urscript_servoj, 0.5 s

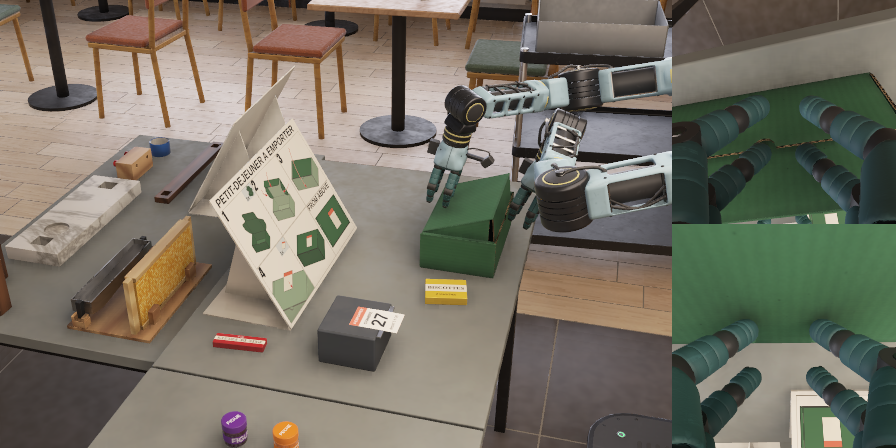R joints 74 6 -70 58 58 -88 -41, 608 -31 116, 21 0 -98, 2 100 0, 32, tips 19 -24 131, 19 24 131, -19 24 131, -19 -24 131. L joints 76 22 -88 113 58 -91 -12, 422 4 106, 31 -1 -95, 20 98 6, 18, tips 18 17 131, 19 -17 131, -19 -17 131, -19 16 131. Torso joints 691. Base. Camera 287 1698 1018, 27 -83 -49, -95 -30 -2
servoj([1.2896, 0.0996, -1.2224, 1.0072, 1.0043, -1.5407, -0.7212]) # right
rq_move(183) # right
set_thumb([0.019, -0.024, 0.131]) # right
set_index([0.019, 0.024, 0.131]) # right
set_middle([-0.019, 0.024, 0.131]) # right
set_ring([-0.019, -0.024, 0.131]) # right
servoj([1.3204, 0.3804, -1.5439, 1.9723, 1.0114, -1.5925, -0.2059]) # left
rq_move(214) # left
set_thumb([0.018, 0.017, 0.131]) # left
set_index([0.019, -0.017, 0.131]) # left
set_middle([-0.019, -0.017, 0.131]) # left
set_ring([-0.019, 0.016, 0.131]) # left
set_torso([0.691])
set_base([0.000, 0.000, 0.0000])

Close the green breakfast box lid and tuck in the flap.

servoj([1.2738, 0.2545, -1.1782, 1.3701, 1.0353, -1.6962, -0.5664]) # right
set_index([0.019, 0.023, 0.131]) # right
servoj([1.3281, 0.8214, -1.3919, 2.1575, 1.1740, -1.5293, -0.2705]) # left
rq_move(205) # left
set_thumb([0.018, 0.018, 0.131]) # left
set_index([0.019, -0.019, 0.131]) # left
set_middle([-0.019, -0.019, 0.131]) # left
set_ring([-0.019, 0.018, 0.131]) # left
